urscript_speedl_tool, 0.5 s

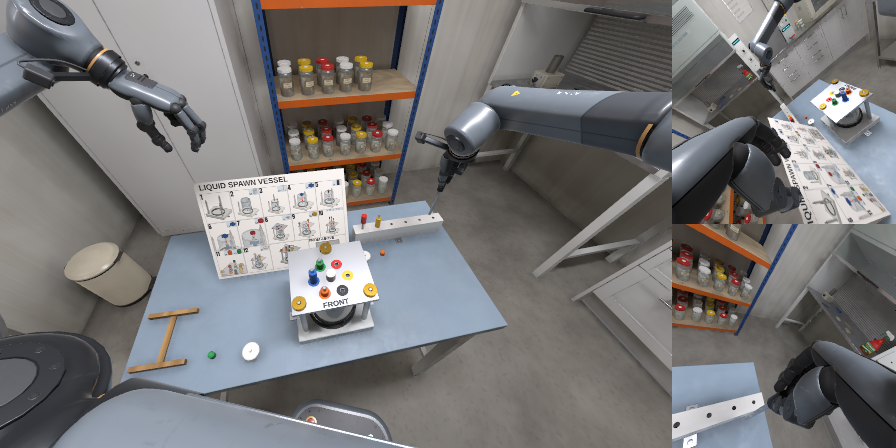R 303 414 539, 0 100 0, 55 0 83, 7, tips 17 36 123, 24 58 125, 6 60 125, -13 42 57. L -330 260 461, 0 100 0, -99 0 -17, 40, tips 16 -18 123, 26 -75 125, 6 -75 125, -13 -40 67. Base. Head 10 48. Camera 671, 0 74 67, 100 0 0

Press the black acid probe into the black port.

speedl(in_tool([0.047, -0.242, -0.103, 0.01, -0.01, 0.01]), a=5) # right
rq_move(255) # right
set_thumb([0.000, 0.000, 0.000]) # right
set_index([0.000, 0.000, 0.000]) # right
set_middle([0.000, 0.000, 0.000]) # right
set_ring([0.000, 0.000, 0.000]) # right
speedl(in_tool([0.000, 0.000, 0.000, 0.00, 0.00, 0.00]), a=5) # left
rq_move(148) # left
set_thumb([0.000, 0.000, 0.000]) # left
set_index([0.000, 0.000, 0.000]) # left
set_middle([0.000, 0.000, 0.000]) # left
set_ring([0.000, 0.000, 0.000]) # left
set_base([0.000, 0.000, 0.000])
set_head([0.00, 0.00])
